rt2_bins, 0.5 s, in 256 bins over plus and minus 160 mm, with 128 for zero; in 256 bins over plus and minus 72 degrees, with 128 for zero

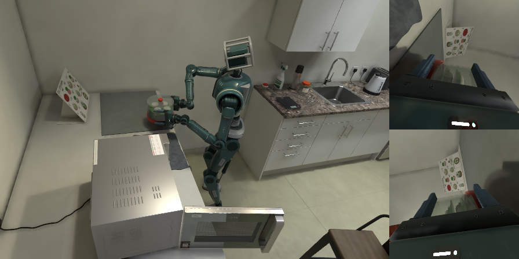R 530 2 1050, 99 -9 -11, -11 -6 -99, 88. L 541 222 1050, 99 -7 -12, 11 -6 99, 89. Base. Camera 210 1680 2056, 3 -81 -59, -99 -11 11

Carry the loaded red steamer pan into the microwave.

0 128 128 128 128 128 128 52 128 128 128 128 128 128 51 92 164 150
